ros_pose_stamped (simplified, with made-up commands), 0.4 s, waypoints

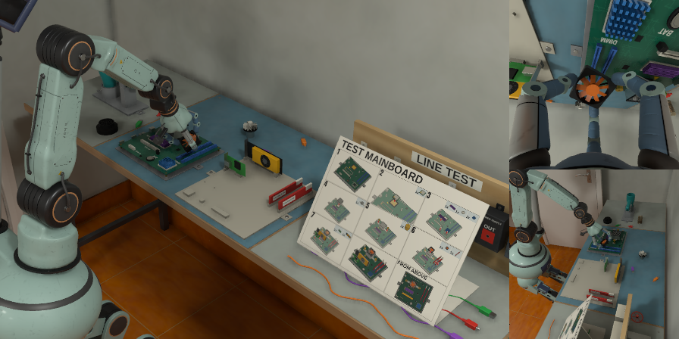R 470 75 80, 47 7 -88, 25 94 21, 59, tips 0 -36 146, 33 19 147, -33 19 146. Base. Camera -658 -1385 1148, 58 61 -54, 72 -69 0
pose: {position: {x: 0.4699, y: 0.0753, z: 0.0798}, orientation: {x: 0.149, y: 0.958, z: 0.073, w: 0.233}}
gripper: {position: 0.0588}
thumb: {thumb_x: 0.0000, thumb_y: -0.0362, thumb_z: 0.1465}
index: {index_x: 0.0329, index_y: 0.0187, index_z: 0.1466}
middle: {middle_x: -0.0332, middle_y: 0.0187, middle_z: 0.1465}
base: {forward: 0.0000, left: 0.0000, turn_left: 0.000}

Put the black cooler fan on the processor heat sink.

pose: {position: {x: 0.5027, y: 0.1591, z: 0.0942}, orientation: {x: 0.060, y: 0.991, z: 0.044, w: 0.115}}
gripper: {position: 0.0442}
thumb: {thumb_x: 0.0000, thumb_y: -0.0308, thumb_z: 0.1453}
index: {index_x: 0.0247, index_y: 0.0143, index_z: 0.1444}
middle: {middle_x: -0.0249, middle_y: 0.0152, middle_z: 0.1451}
base: {forward: -0.0006, left: 0.0000, turn_left: 0.000}
